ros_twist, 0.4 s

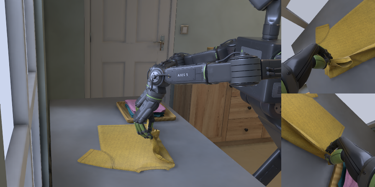R 494 -147 834, -30 2 -95, 95 -1 -30, 1, tips 16 41 122, 21 57 125, 4 57 125, -13 53 122, -28 55 109. L 550 133 879, -37 -1 -93, -93 1 37, 0, tips 15 -52 119, 25 -55 126, 4 -52 124, -12 -48 122, -28 -50 109. Base. Camera 804 1173 1331, -19 -94 -27, -98 19 4

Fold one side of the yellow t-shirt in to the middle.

right_twist: {linear: {x: 0.008, y: 0.001, z: -0.005}, angular: {x: -0.01, y: 0.09, z: 0.00}}
right_gripper: {position: 0.000}
right_thumb: {thumb_x: 0.000, thumb_y: 0.000, thumb_z: 0.000}
right_index: {index_x: 0.000, index_y: 0.000, index_z: 0.000}
right_middle: {middle_x: 0.000, middle_y: 0.000, middle_z: 0.000}
right_ring: {ring_x: 0.000, ring_y: 0.000, ring_z: 0.000}
right_little: {little_x: 0.000, little_y: 0.000, little_z: 0.000}
left_twist: {linear: {x: 0.017, y: 0.000, z: -0.015}, angular: {x: 0.01, y: 0.04, z: 0.00}}
left_gripper: {position: 0.000}
left_thumb: {thumb_x: 0.000, thumb_y: 0.000, thumb_z: 0.000}
left_index: {index_x: 0.000, index_y: 0.000, index_z: 0.000}
left_middle: {middle_x: 0.000, middle_y: 0.000, middle_z: 0.000}
left_ring: {ring_x: 0.000, ring_y: 0.000, ring_z: 0.000}
left_little: {little_x: 0.000, little_y: 0.000, little_z: 0.000}
cmd_vel: {linear: {x: 0.000, y: 0.000}, angular: {z: 0.000}}
